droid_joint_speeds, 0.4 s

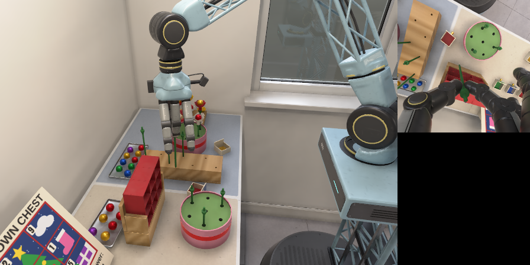R joints 37 30 62 103 -24 64 -79, 654 123 331, -3 8 -100, -37 93 8, 0, tips 0 -14 175, 30 94 177, 0 10 178, -30 95 176. Torso joints 485. Base. Camera 473 820 786, 13 -83 -54, -99 -16 0

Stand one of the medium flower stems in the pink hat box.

[-0.30, -0.06, -0.02, 0.27, 0.01, -0.25, 0.36, 1.00, 0.000, 0.000, 0.000, 0.000, 0.000, 0.000, 0.000, 0.000, 0.000, 0.000, 0.000, 0.000, 0.000, 0.000, 0.000, 0.000]
